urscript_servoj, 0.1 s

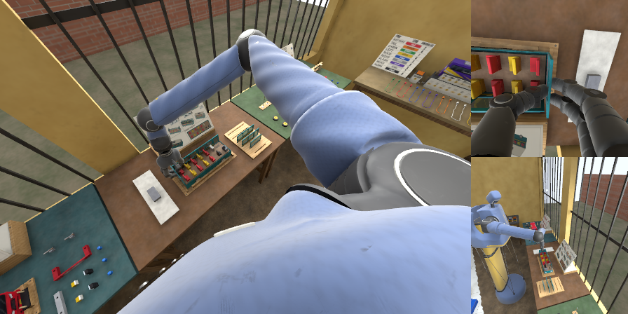R joints 86 16 -111 107 -65 -12 73, 627 70 162, 3 9 -100, -28 96 7, 0, tips 0 -12 176, 15 9 178, -15 10 178. Torso joints 916. Base. Head -27 57. Camera 121 -36 918, 49 -25 -84, -46 -89 0
servoj([1.5016, 0.2844, -1.9343, 1.8714, -1.1358, -0.2084, 1.2671])
rq_move(255)
set_thumb([0.000, -0.012, 0.176])
set_index([0.015, 0.009, 0.178])
set_middle([-0.015, 0.010, 0.178])
set_torso([0.916])
set_base([0.000, 0.000, 0.0000])
set_head([-0.4785, 0.9866])

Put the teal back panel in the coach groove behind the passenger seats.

servoj([1.5010, 0.2836, -1.9400, 1.9024, -1.1245, -0.2772, 1.2885])
set_thumb([0.000, -0.003, 0.172])
set_index([0.015, 0.001, 0.175])
set_middle([-0.015, 0.001, 0.174])
set_base([0.000, 0.000, 0.0003])
